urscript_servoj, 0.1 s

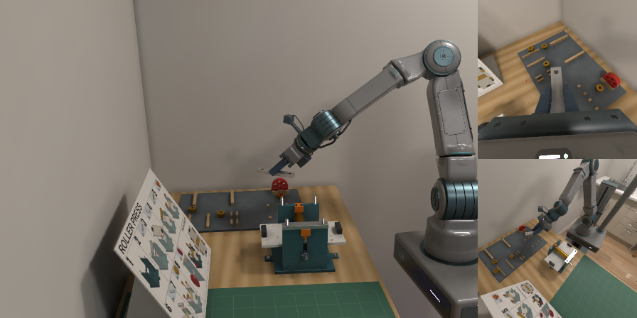R joints 101 24 89 125 96 -33 81, 510 -245 183, 57 -42 -71, -58 -81 1, 21. Torso joints 401. Base. Camera 790 1139 753, -11 -93 -35, -99 14 -4
servoj([1.7655, 0.4106, 1.5584, 2.1870, 1.6739, -0.5819, 1.4111])
rq_move(207)
set_torso([0.401])
set_base([0.000, 0.000, 0.0000])

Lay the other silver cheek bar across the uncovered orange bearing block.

servoj([1.9492, 0.4819, 1.8049, 2.2897, 1.7254, -0.5091, 1.2116])
rq_move(232)
set_base([0.000, 0.000, 0.0003])
